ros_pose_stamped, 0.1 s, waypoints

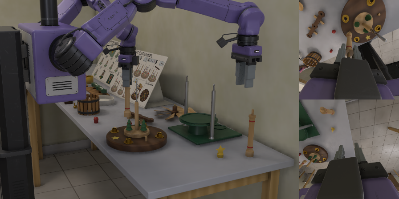R 574 -448 312, 0 0 -100, -1 -100 0, 34. L 365 46 229, 0 1 -100, -63 -78 0, 25. Base. Camera -245 -1464 591, 41 87 -26, 90 -43 0
right_pose: {position: {x: 0.5736, y: -0.4482, z: 0.3124}, orientation: {x: -1.000, y: 0.006, z: 0.000, w: 0.001}}
right_gripper: {position: 0.0344}
left_pose: {position: {x: 0.3651, y: 0.0456, z: 0.2291}, orientation: {x: -0.943, y: 0.333, z: 0.002, w: 0.003}}
left_gripper: {position: 0.0246}
base: {forward: 0.0000, left: 0.0000, turn_left: 0.000}

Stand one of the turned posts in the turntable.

right_pose: {position: {x: 0.5738, y: -0.4469, z: 0.3130}, orientation: {x: -1.000, y: 0.005, z: 0.004, w: 0.002}}
left_pose: {position: {x: 0.3650, y: 0.0457, z: 0.2070}, orientation: {x: -0.940, y: 0.340, z: -0.001, w: 0.000}}
left_gripper: {position: 0.0000}
base: {forward: 0.0000, left: 0.0000, turn_left: 0.001}
